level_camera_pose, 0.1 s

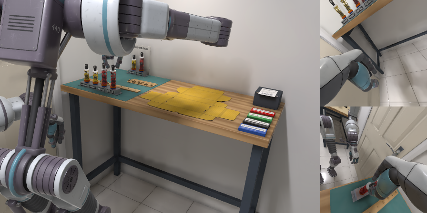R -223 330 1391, 1 100 0, -96 0 -26, 13, tips 21 34 153, 23 82 155, 9 54 90. L -442 645 1131, 0 100 0, -19 0 -98, 20, tips 22 -38 153, 30 -78 154, 6 -78 154. Base. Camera 1333, 2 36 93, 100 -6 0
R444583598501600500404500474013t500500500i500500500m500500500 L390661533500600500481500402020t500500500i500500500m500500500 B500500500

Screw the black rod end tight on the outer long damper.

R444583598501600500404501474011t500501500i500498500m500501502 Li500499500
